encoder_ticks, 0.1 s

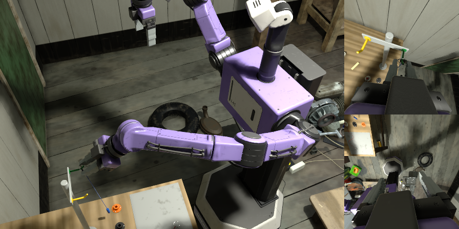R joints 170 32 42 72 74 161 134, 404 -275 547, 0 0 -100, 0 -100 0, 94. L joints 120 9 65 49 95 55 -160, 764 40 376, 72 -27 -65, -18 -96 20, 24. Torso joints 719. Base. Camera 779 677 1291, -29 -58 -76, -89 46 -1
3978,2408,2524,2867,2889,3880,3569,94,3408,2150,2784,2603,3128,2678,232,24,719,0,0,2048

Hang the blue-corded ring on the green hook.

3978,2408,2524,2867,2888,3880,3569,94,3390,2150,2779,2610,3106,2616,274,23,719,0,0,2048
